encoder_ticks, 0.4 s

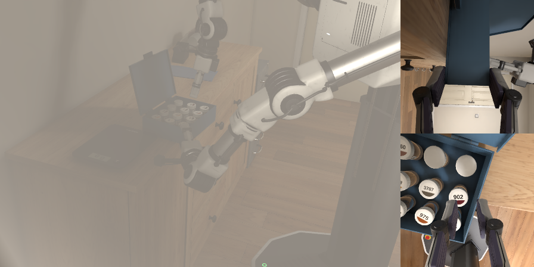R joints 126 37 136 -142 -36 145, 385 -385 96, 18 -13 -97, -55 -83 1, 25. L joints 66 -23 37 93 -78 -60, 493 -213 29, -21 -98 0, 0 0 100, 56. Torso joints 737. Camera 956 846 647, -39 -80 -46, -91 41 5
3479,2468,3592,433,1638,3695,25,2801,1791,2467,3104,1162,1362,56,737

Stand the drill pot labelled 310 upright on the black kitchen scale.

3463,2435,3605,359,1678,3616,33,2799,1792,2465,3105,1159,1360,50,738
